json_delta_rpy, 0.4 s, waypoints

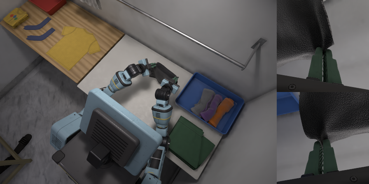R 715 -18 267, 88 2 -48, -2 100 -1, 4. L 718 168 268, 81 -23 -54, 51 72 47, 4. Base. Camera 218 -130 1267, 25 25 -94, 61 -79 -5

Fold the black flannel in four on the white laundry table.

{"right": {"position": {"x": -40.1, "y": -1.0, "z": -25.3}, "rotation": {"roll": 0.0, "pitch": -0.1, "yaw": 0.1}}, "left": {"position": {"x": -39.6, "y": 0.6, "z": -25.9}, "rotation": {"roll": 0.1, "pitch": -0.1, "yaw": 0.1}}, "base": {"forward": 0.0, "left": -0.2, "turn_left": 0.0}}
